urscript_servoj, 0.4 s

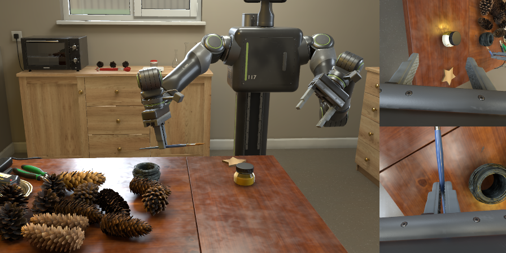R joints 38 45 77 54 -112 -63, 579 -442 96, 8 18 -98, 92 -38 1, 6. L joints 50 0 93 40 -103 35, 625 8 201, 31 -65 -70, -13 -76 64, 75. Torso joints 609. Camera 1748 -437 498, -96 7 -28, 7 100 1
servoj([0.6688, 0.7901, 1.3420, 0.9451, -1.9591, -1.1011]) # right
rq_move(240) # right
servoj([0.8685, -0.0029, 1.6281, 0.7047, -1.8056, 0.6050]) # left
rq_move(80) # left
set_torso([0.609])

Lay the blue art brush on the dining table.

servoj([0.6376, 0.8649, 1.2781, 0.8666, -1.9654, -1.4950]) # right
rq_move(242) # right
